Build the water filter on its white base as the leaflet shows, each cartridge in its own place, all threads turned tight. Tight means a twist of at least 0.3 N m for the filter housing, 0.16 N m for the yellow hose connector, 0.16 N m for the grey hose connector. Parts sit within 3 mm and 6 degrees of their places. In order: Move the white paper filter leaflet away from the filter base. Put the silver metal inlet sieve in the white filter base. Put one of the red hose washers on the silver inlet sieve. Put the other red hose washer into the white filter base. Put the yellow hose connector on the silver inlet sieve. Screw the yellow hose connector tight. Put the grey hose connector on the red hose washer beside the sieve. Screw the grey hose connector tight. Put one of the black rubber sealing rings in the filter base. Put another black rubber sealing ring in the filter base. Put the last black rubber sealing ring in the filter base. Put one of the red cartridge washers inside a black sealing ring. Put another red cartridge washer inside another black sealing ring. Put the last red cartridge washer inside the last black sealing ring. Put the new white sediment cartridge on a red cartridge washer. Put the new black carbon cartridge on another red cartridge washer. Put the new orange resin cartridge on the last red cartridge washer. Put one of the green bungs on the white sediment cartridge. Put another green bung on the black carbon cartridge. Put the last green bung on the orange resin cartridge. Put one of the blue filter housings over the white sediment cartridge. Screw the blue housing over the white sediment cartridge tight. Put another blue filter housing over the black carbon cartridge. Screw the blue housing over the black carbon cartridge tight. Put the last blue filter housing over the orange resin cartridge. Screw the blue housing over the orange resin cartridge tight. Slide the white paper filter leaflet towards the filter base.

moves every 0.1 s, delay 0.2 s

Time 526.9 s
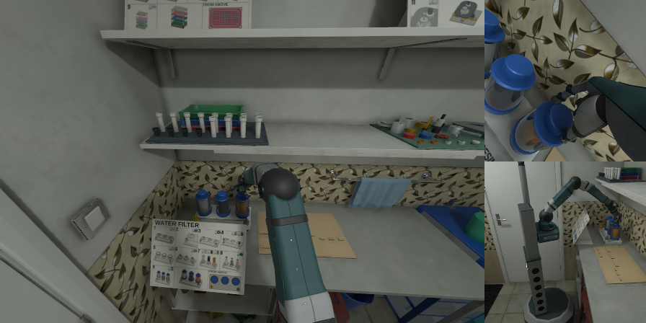C530 R503663432500600500482500598016t495525624i536568626m506545569e526566329

Rt515504499i489494498
Rt516506499i489493498
Rt515507499i490492498
Rt513509499i492491499
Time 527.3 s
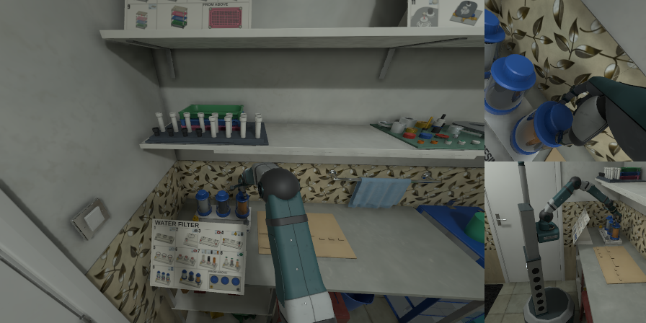C530 R503663432500600500482500598026t504519624i524574626m506545569e526566329

Rt508500500i495500500
Rt505498500i497502500
Rt503496500i499503500
R501500500t498497500i503502500
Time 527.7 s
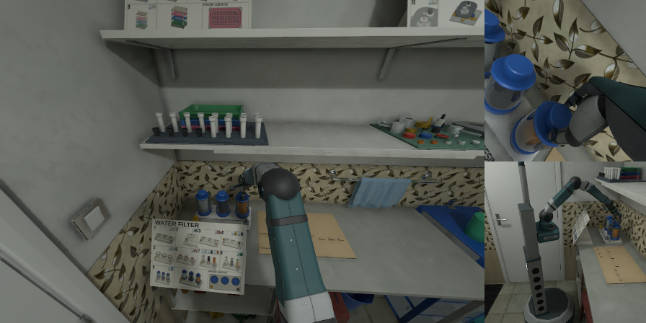C530 R503663432500600500482500598030t515516625i514577626m506545569e526566329

Rt488499500i511500500
Rt480504500i519496500
Rt478509499i520491500
Rt486510499i512491500
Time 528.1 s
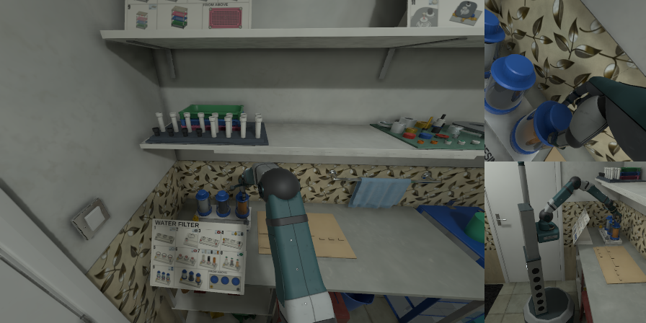C530 R503663432500600500482500598034t509513625i521579626m506545569e526566329

Rt497511499i503490499
Rt505511501i496490499
Rt508511500i494489498
Rt508506501i494492499
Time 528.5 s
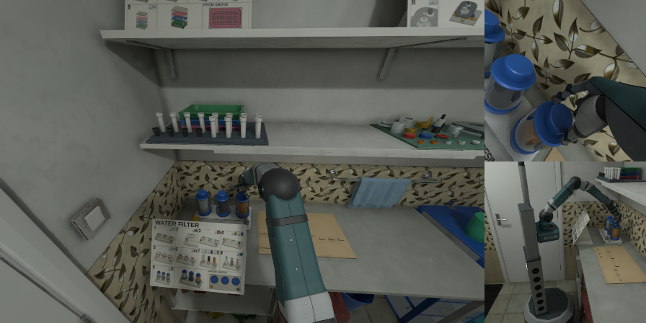C530 R503663432500600500482500598017t493525624i537569626m506545569e526566329

Rt509505501i493493499
Rt511503500i492494498
Rt513503500i490494498
Rt515504499i489494498
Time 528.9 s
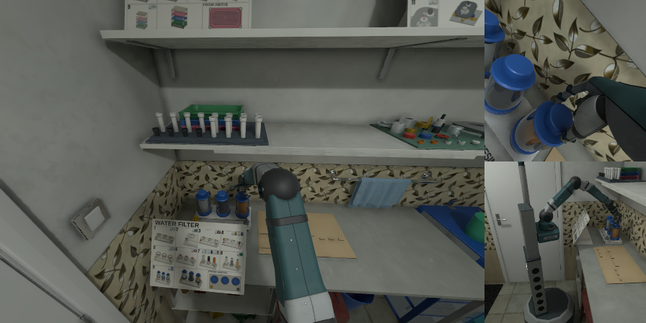C530 R503663432500600500482500598018t495525624i534570626m506545569e526566329

Rt515505499i488494498
Rt515507499i489492498
Rt514508499i491491499
Rt511510499
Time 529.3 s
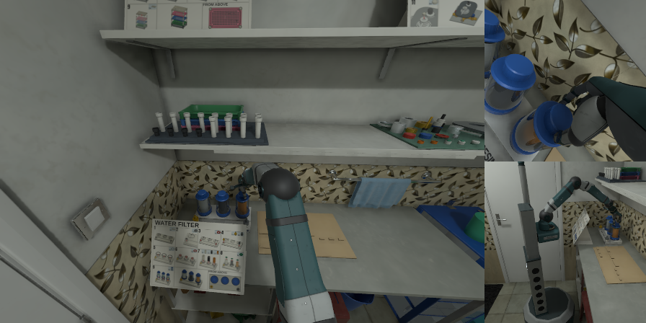C530 R503663432500600500482500598027t506518624i522575626m506545569e526566329

Rt506499500i497501500
Rt503496500i498503500
R500500500t501496499i500503499
Rt492498500i507501500
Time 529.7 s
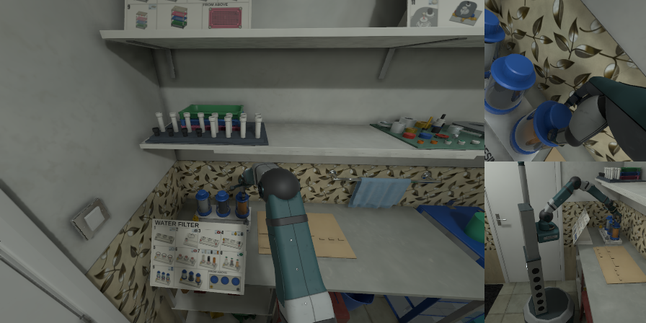C530 R503663432500600500482500598030t516516625i514577626m506545569e526566329

Rt483502500i517498500
Rt478508500i521493500
Rt483510499i516491500
Rt493510499i506491499
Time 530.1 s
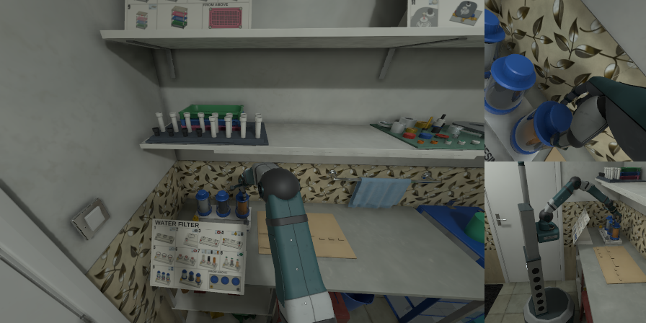C530 R503663432500600500482500598032t504514625i526578626m506545569e526566329

Rt502511500i498490499
Rt507511501i495489499
Rt508507501i494491499
Rt509506501
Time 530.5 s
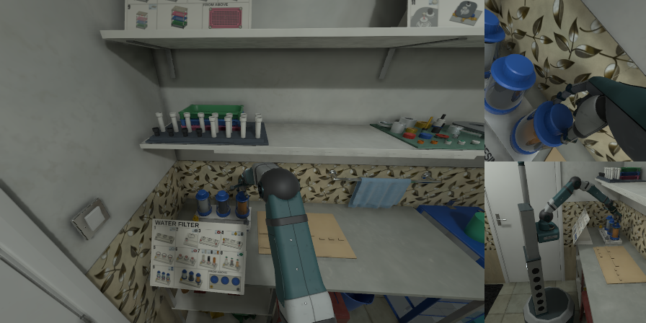C530 R503663432500600500482500598016t494525624i536568626m506545569e526566329

Rt510505500i492493498
Rt512504500i491494498
Rt514504500i489495498
Rt515505499i488494498
Rt516506499i489493498
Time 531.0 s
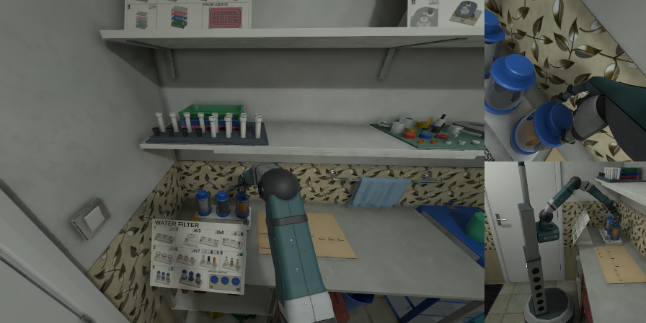C530 R503663432500600500482500598020t497523624i532571626m506545569e526566329

Rt515508498i490491498
Rt512510498
Rt507500500i495500500
Rt505498500i498503500
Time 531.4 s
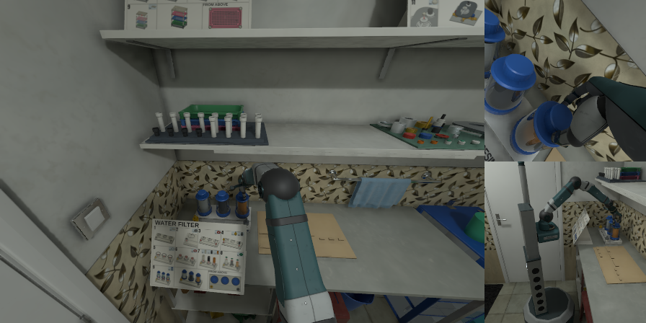C530 R503663432500600500482500598028t508517625i520576626m506545569e526566329

Rt503496500i499504500
R501500500t496497500i504502500
Rt486500500i513499500
Rt479506500i520494500
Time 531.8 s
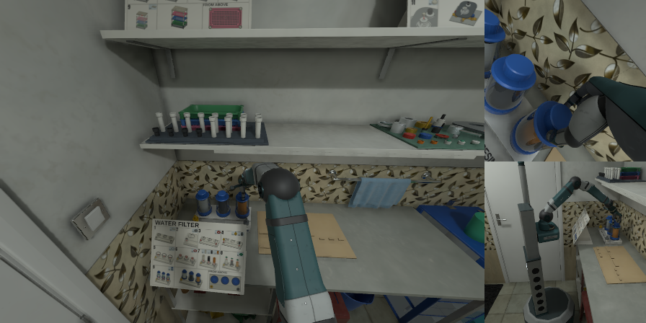C530 R503663432500600500482500598033t517514624i513579626m506545569e526566329

Rt480510499i519491500
Rt489510499i511491500
R500500500t499511500i501490499
Rt506511501i495489499
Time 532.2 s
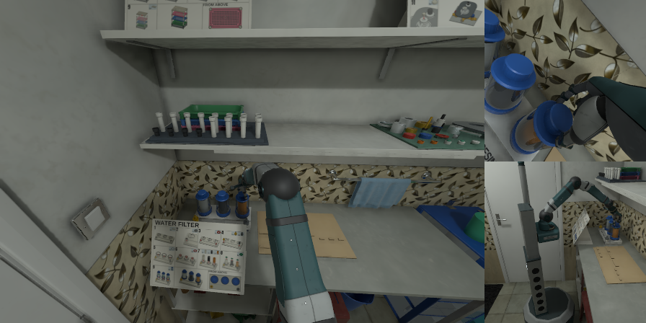C530 R503663432500600500482500598027t496517625i534574626m506545569e526566329

Rt507510500i494489498
Rt508506501i494492499
Rt509505500i492493498
Rt511504500i491494498
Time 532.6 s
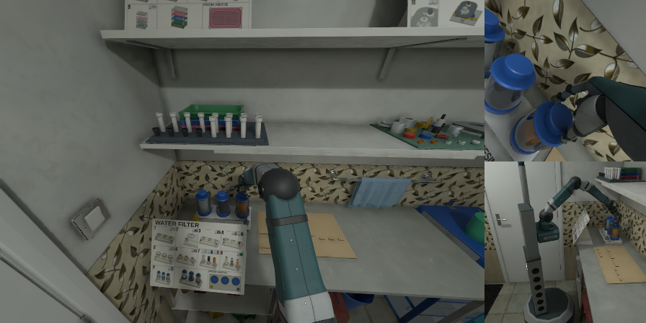C530 R503663432500600500482500598016t494525624i537568626m506545569e526566329

Rt513504500i489494498
Rt515504499i489494498
Rt516505499i489493498
Rt515507499i490492498
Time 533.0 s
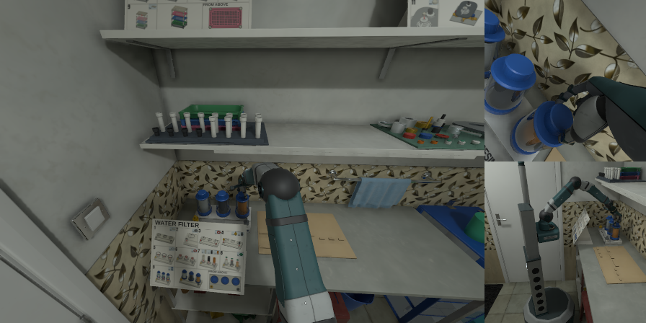C530 R503663432500600500482500598022t498522624i530572626m506545569e526566329

Rt514509499i492490499
hold
Rt506498500i497501500
Rt503496500i498504500
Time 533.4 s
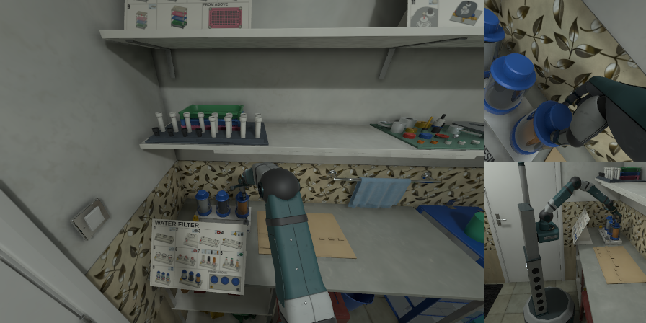C530 R503663432500600500482500598029t512517625i516576626m506545569e526566329

Rt500496500i501503500
R500500500t490498500i509501500
Rt481503500i518496500
Rt478509499i521492499
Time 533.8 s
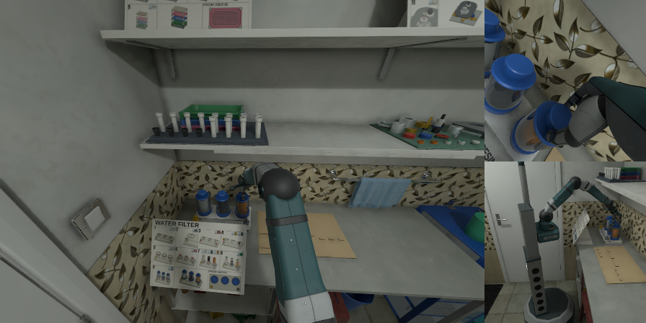C530 R503663432500600500482500598033t517514625i513580626m506545569e526566329

Rt485511499i514491500
Rt495511499i505491499
Rt504511501i497490499
Rt507511500i494489498
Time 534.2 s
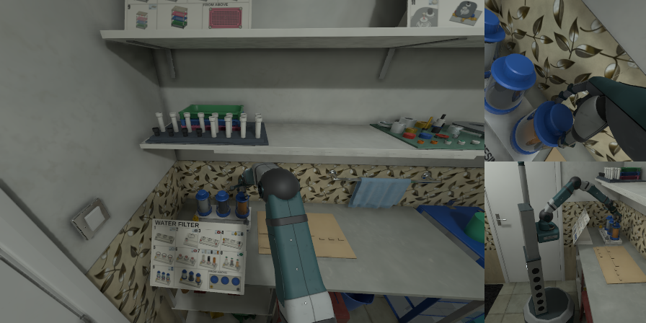C530 R503663432500600500482500598024t493520624i536573626m506545569e526566329

Rt508507501i494491499
Rt509506501i493492499
Rt511504500i492493498
Rt512504500i490494498
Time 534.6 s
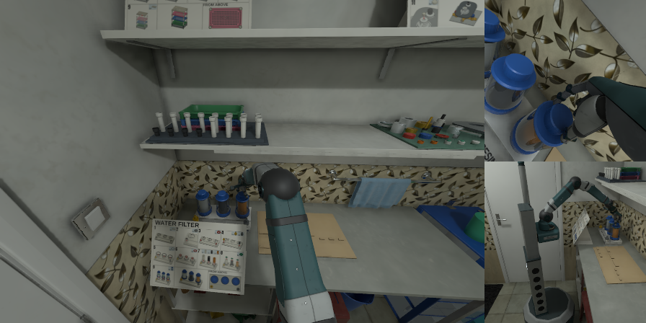C530 R503663432500600500482500598017t494525624i536569626m506545569e526566329

Rt514504499i489494498
Rt515505499i488494498
Rt515507499i489493498
Rt514509499i491491498
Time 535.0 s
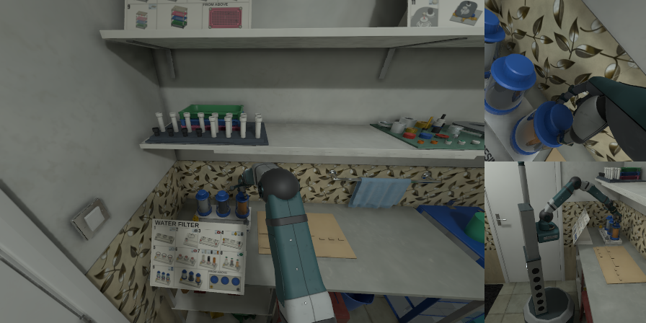C530 R503663432500600500482500598024t500520624i528573626m506545569e526566329

Rt511510499
Rt506500500i496500500
Rt504497499i498503500
Rt502496499i499503500
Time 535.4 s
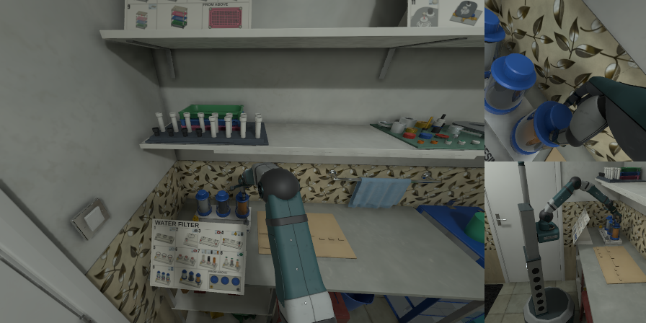C530 R503664432500600500482500598029t514517625i515576626m506545569e526566329

Rt495497500i506502500
Rt485501500i515499500
Rt478507500i521494500
Rt481510499i518491500
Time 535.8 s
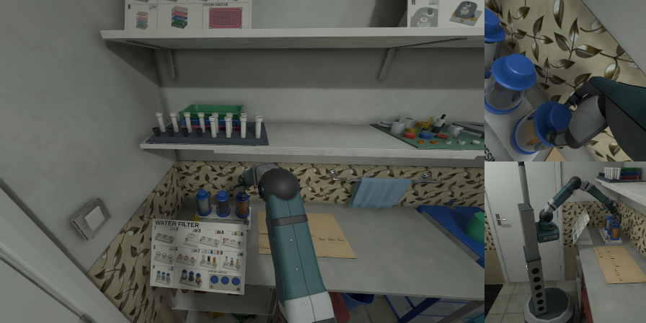C530 R503663432500600500482500598034t516513624i515579626m506545569e526566329

Rt490510500i508490500
Rt501511500i500490499
Rt507511501i495489499
Rt509508501i494491498
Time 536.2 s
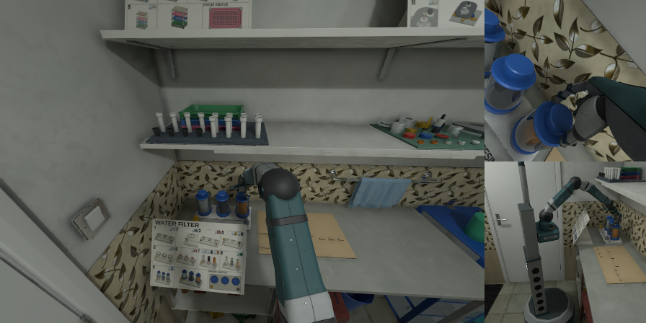C530 R503663432500600500482500598022t492521624i537571626m506545569e526566329

Rt509506501
Rt509505500i492493498
Rt511504500i491494498
Rt513504500i489495499
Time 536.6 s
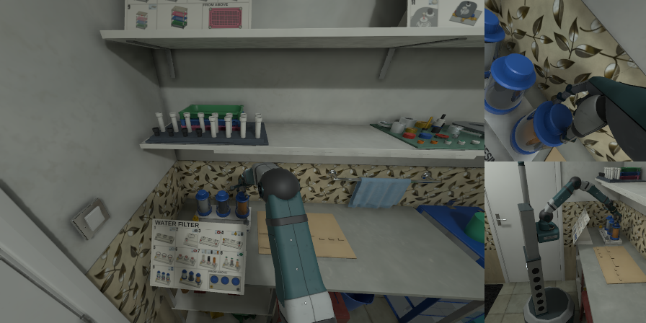C530 R503663432500600500482500598017t495525624i536568626m506545569e526566329

Rt515504499i488495498
Rt516506499i489494498
Rt515508499i490492498
Rt513509499i493491499
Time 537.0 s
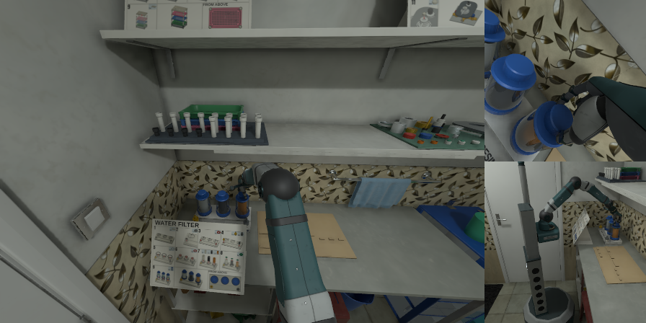C530 R503663432500600500482500598025t502520624i526574626m506545569e526566329

Rt508500500i495500500
Rt505498500i498502500
Rt503496500i499504500
R501500500t498497500i502503500
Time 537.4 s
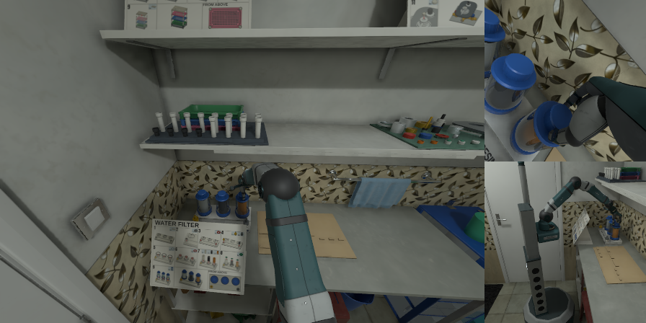C530 R503663432500600500482500598029t515516625i514577626m506545569e526566329

R501501500t488499500i511500500
Rt480504500i519495500
Rt478509499i520491500
Rt486510499i512491500
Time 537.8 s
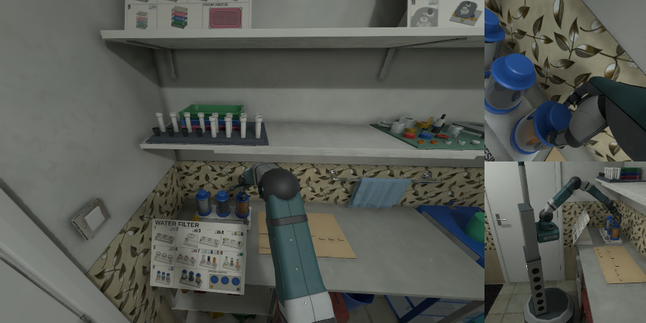C530 R503663432500600500482500598034t513513625i518580626m506545569e526566329

Rt497511499i503490499
Rt505512501i496489499
Rt508511500i494489498
Rt509506501i494492499
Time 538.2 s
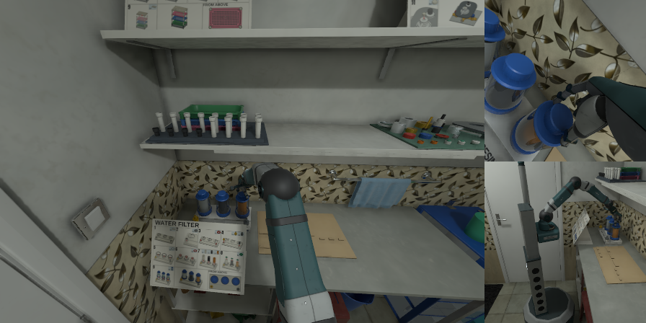C530 R503664432500600500482500598019t492523624i537570626m506545569e526566329

Ri493493498
Rt510504500i491494498
Rt513504500i490495498
Rt515504499i489495498
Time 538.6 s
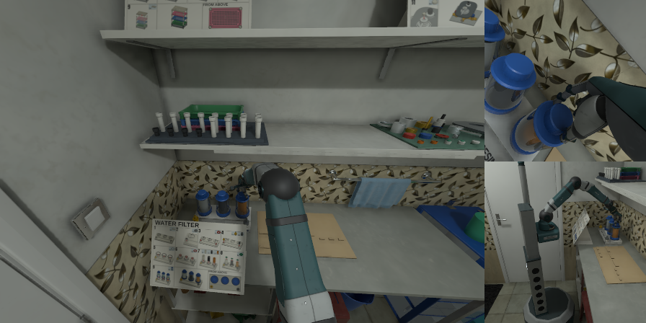C530 R503664432500600500482500598017t495525624i535569626m506545569e526566329

Rt516505499i489494498
Rt515507499i489492499
Rt514509499i491491499
hold
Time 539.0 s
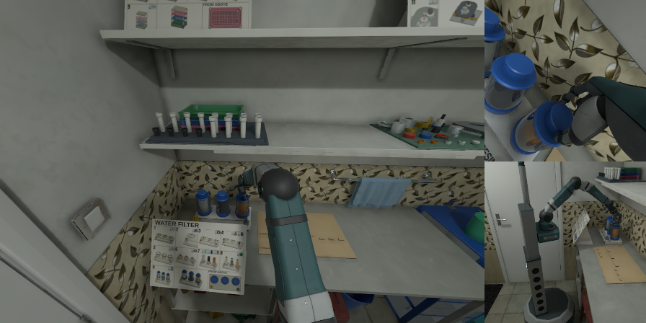C530 R503664432500600500482500598026t505519624i524575626m506545569e526567329

Rt506499500i497500500
Rt503496500i498503500
Rt501496499i500503499
Rt493498499i508502499
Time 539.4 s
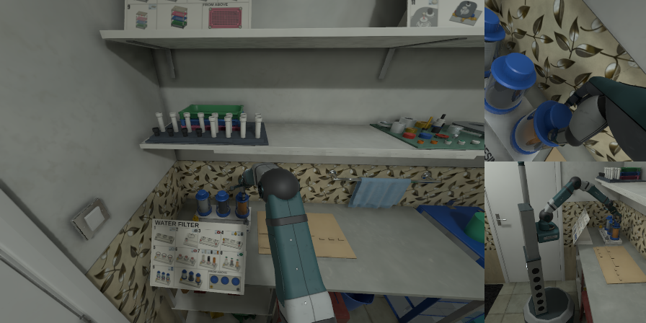C530 R503664432500600500482499598029t515516625i514577626m506545569e526567329

Rt483502500i517498500
Rt478508500i521493500
Rt482510499i515491500
Rt493511499i506491499
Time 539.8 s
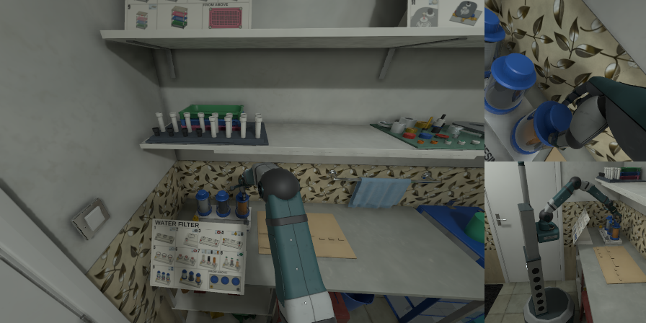C530 R503664432500600500482500598034t509513624i522579626m506545569e526566329

Rt502511500i498490499
Rt507511501i495489499
Rt508507501i494491499
Rt509506501i494492499
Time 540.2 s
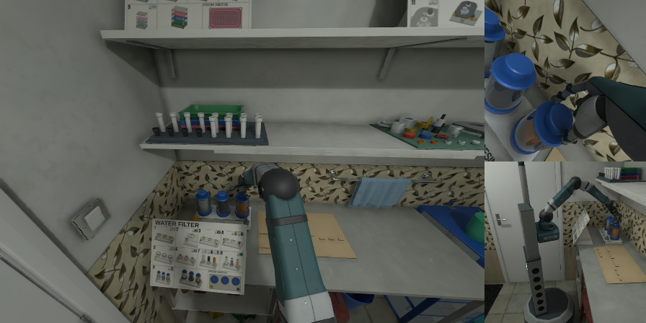C530 R503664432500600500482500598017t493525624i537569625m506545569e526566329

Rt510504500i493493498
Rt512504500i491494498
Rt514504499i489495498
Rt515504499i488494498
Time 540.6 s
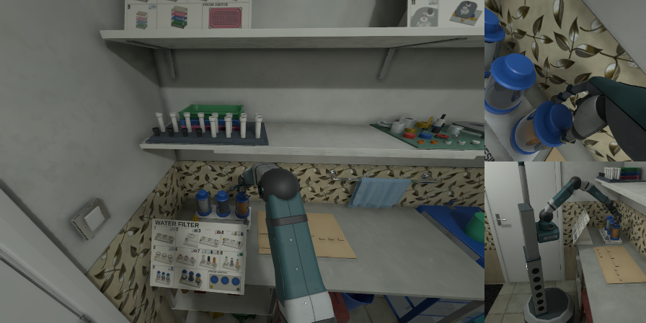C530 R503664432500600500482500598019t496524624i534570626m506545569e526566329

Rt516506499i489493498
Rt515508499i490491499
Rt513510499i493490499
Rt507500500i495500500
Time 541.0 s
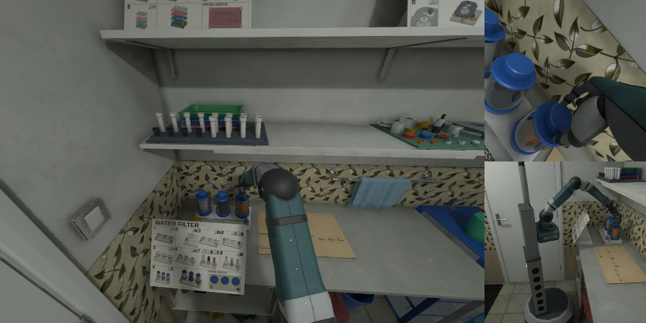C530 R503664432500600500482499598028t508517624i520575626m506545569e526567329

Rt505497500i498502500
Rt503496500i499504500
Rt497497500i505502500
Rt486500500i513499500
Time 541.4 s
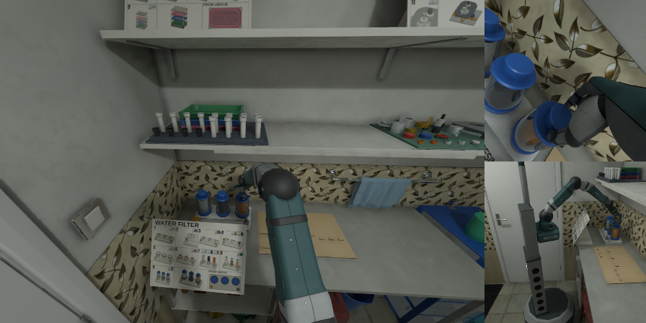C530 R503664432500600500482500598032t517515625i513578626m506545569e526566329

Rt478506500i520494500
Rt480510499i519491500
Rt489511499i511491500
Rt499511500i501490499
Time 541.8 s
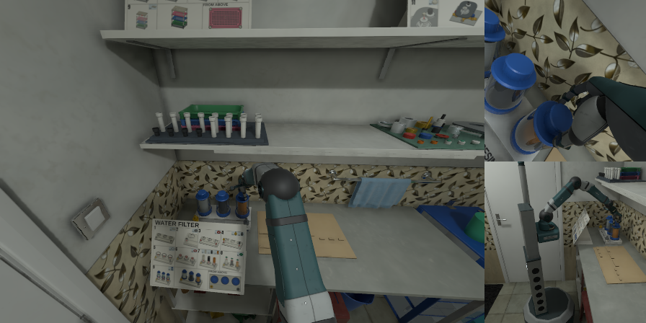C530 R503664432500600500482500598030t499515625i531576626m506545569e526566329

Rt506511500i495489498
Rt507510500i494490498
Rt508506501i493492499
Rt509505501
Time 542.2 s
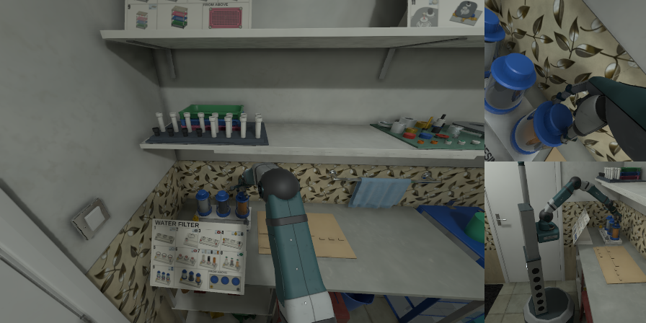C530 R503664432500600500482500598016t494525624i537568626m506545569e526566329

R500500500t511504500i491494498
Rt513504500i489494498
Rt515504499i488495498
Rt516506499i489493498
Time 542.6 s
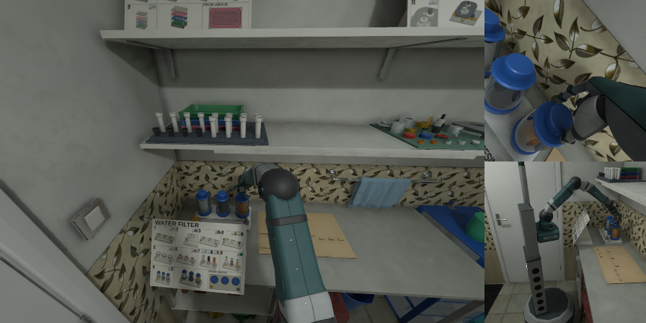C530 R503664432500600500482500598020t497522624i532571626m506545569e526567329

Rt516508499i490492498
Rt514509498i492491498
hold
Rt505499500i497501500
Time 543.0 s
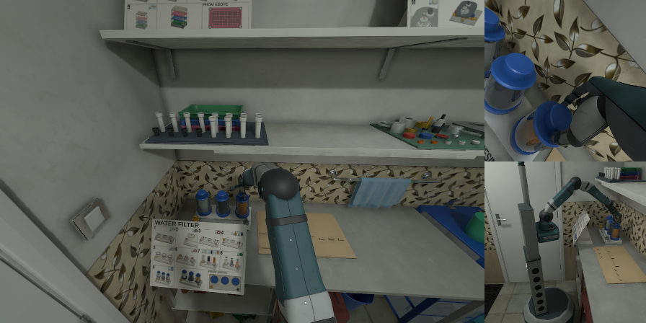C530 R503664432500600500482500598028t511517625i518576626m506545569e526567329

Rt503496500i499504500
Rt500496500i501504500
Rt491499500i509501500
Rt481504500i518496500
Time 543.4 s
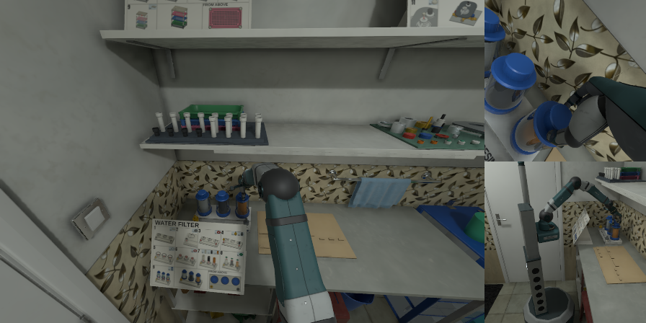C530 R503664432500600500482500598033t517514624i514579626m506545569e526567329

Rt478509500i521491500
Rt484510499i514491500
Rt495510500i504491500
Rt504511501i497490499
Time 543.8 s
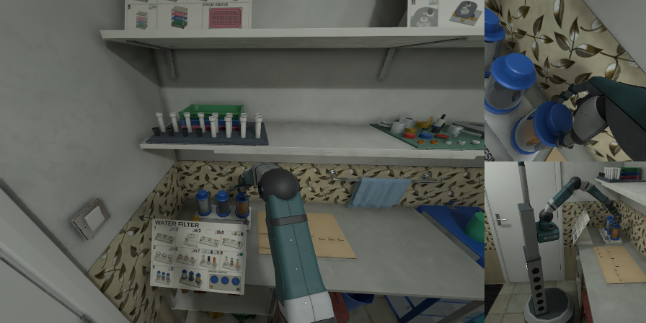C530 R503664432500600500482500598026t495518624i535574626m506545569e526567329

Rt507511500i494489498
Rt508507501i494491498
Rt509506501i493492499
Rt511504500i492494498
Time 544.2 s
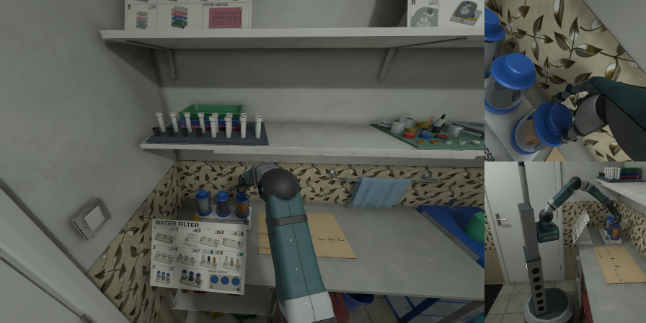C530 R503664432500600500482500598016t494526624i536568626m506545569e526567329

Rt513504500i491495498
Rt514504499i489494498
R501500499t515505499i488494498
Rt516507499i489493498
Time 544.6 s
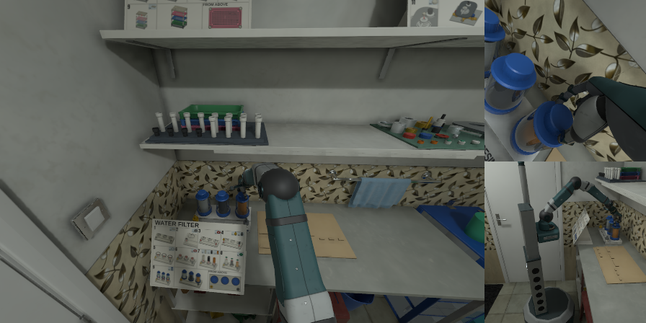C530 R503664432500600500482500598022t499521624i530572626m506545569e526567329

Rt514508499i491491499
Rt512509499
Rt506499500i496500500
Rt504496500i498503500
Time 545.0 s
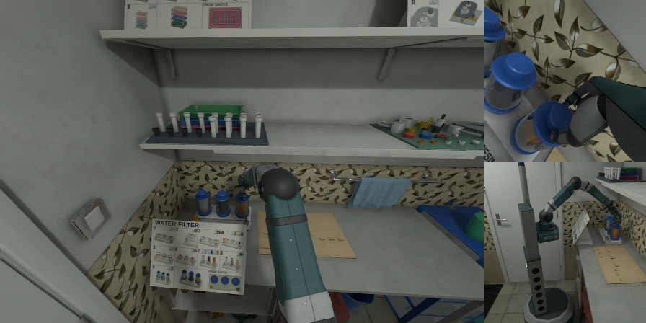C530 R503664432500600500482499598028t513517625i516576626m506545569e526567329

Rt502496500i499503500
Rt495497500i506502500
Rt484501500i515498500
Rt478507500i521493500
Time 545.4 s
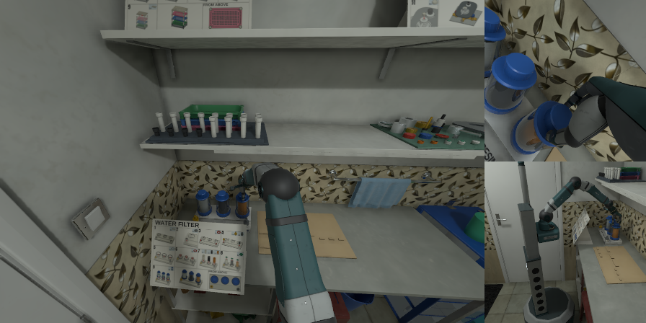C530 R503664432500600500482500598034t517514625i513579626m506545569e526567329

Rt481510499i518491500
Rt491511499i509491499
Rt501511500i500490499
Rt506511500i494489498
